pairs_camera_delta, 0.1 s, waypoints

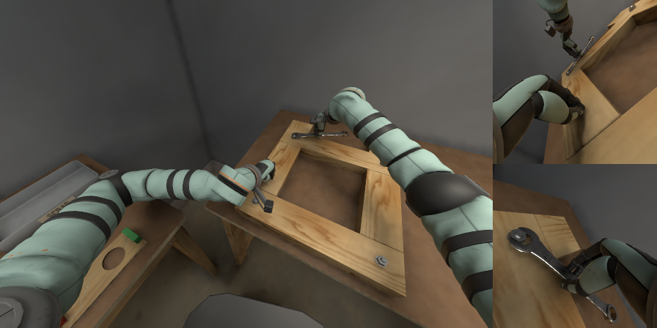R 282 -120 650, 7 66 75, 8 -75 66, 13, tips 12 26 105, 18 51 105, 3 52 105. L 72 45 517, 25 44 86, -47 83 -28, 0, tips 12 -41 103, 17 -46 106, 4 -44 104. Base. Camera 461, -3 -68 -74

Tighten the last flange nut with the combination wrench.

R: position x=-4 y=+0 z=+0 rotation rx=+0.0 ry=+0.2 rz=+0.6 grip=-12 thumb thumb_x=+1 thumb_y=+14 thumb_z=-4 index index_x=-1 index_y=-9 index_z=-3 middle middle_x=+1 middle_y=-4 middle_z=-1 | L: position x=+1 y=+6 z=+10 rotation rx=-0.7 ry=-0.3 rz=+0.1 grip=+1 thumb thumb_x=+2 thumb_y=-8 thumb_z=-3 index index_x=-1 index_y=+11 index_z=-5 middle middle_x=+0 middle_y=+4 middle_z=-1
